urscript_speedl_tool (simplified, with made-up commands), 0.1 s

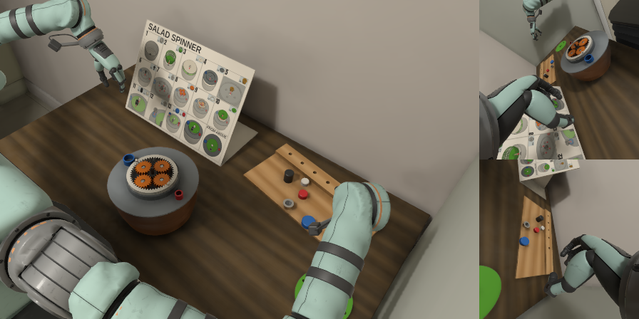R 239 677 467, 26 97 1, 1 -1 100, 24, tips 13 14 90, 13 64 91, 5 37 62. L -314 651 854, 0 100 0, -88 0 48, 24, tips 13 -14 104, 13 -64 105, 6 -36 62. Base. Camera 878, 2 74 68, 100 -3 0

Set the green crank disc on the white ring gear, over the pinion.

right: speedl(in_tool([0.068, -0.119, 0.193, 0.03, 0.00, 0.06]), a=5)
right: rq_move(181)
right: set_thumb([0.000, 0.000, 0.000])
right: set_index([0.000, 0.000, 0.000])
right: set_middle([0.000, 0.000, 0.000])
left: speedl(in_tool([0.000, 0.000, 0.000, 0.00, 0.00, 0.00]), a=5)
left: rq_move(179)
left: set_thumb([0.000, 0.000, 0.000])
left: set_index([0.000, 0.000, 0.000])
left: set_middle([0.000, 0.000, 0.000])
set_base([0.000, 0.000, 0.00])
